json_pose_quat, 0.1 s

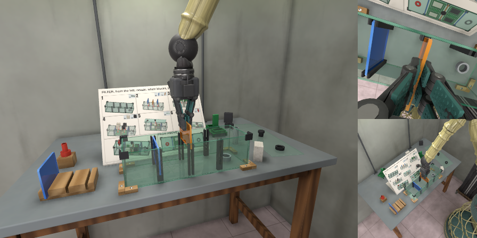R 528 -421 162, 1 -1 -100, -81 -59 0, 4. Base. Camera 337 138 341, 34 -90 -27, -94 -34 -3
{"arm": {"position": [0.528, -0.421, 0.162], "rotation": [0.001, 0.891, -0.454, 0.004], "gripper": 0.004}, "base": [0.000, 0.000, 0.000]}

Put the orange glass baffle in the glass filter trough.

{"arm": {"position": [0.529, -0.422, 0.127], "rotation": [0.002, 0.891, -0.453, 0.004], "gripper": 0.000}}
